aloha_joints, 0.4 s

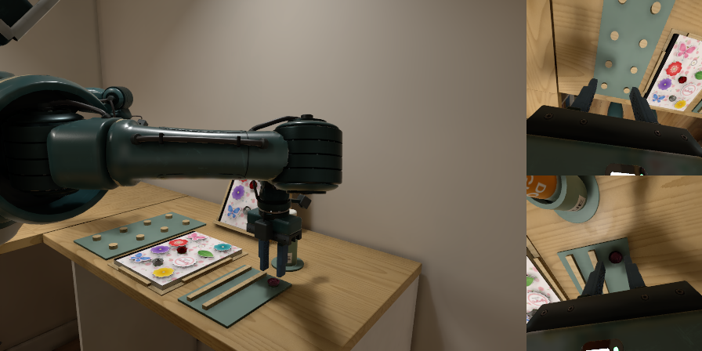R joints 91 54 -107 102 -93 73 -132, 457 -265 41, 1 1 -100, 0 -100 -1, 34. L joints 101 55 -96 112 -82 90 -124, 420 231 171, 0 -1 -100, -1 -100 1, 57. Torso joints 367. Base. Camera -149 -717 419, 76 61 -23, 63 -78 2
[1.770, 0.966, -1.673, 1.962, -1.438, 1.578, -2.158, 0.52, 1.588, 0.938, -1.871, 1.776, -1.623, 1.280, -2.299, 0.31, 0.367, 0.000, 0.000, 0.000]

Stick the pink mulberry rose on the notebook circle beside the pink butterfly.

[1.770, 0.966, -1.673, 1.962, -1.438, 1.578, -2.157, 0.52, 1.582, 0.939, -1.874, 1.770, -1.630, 1.274, -2.303, 0.31, 0.367, 0.000, 0.000, 0.000]
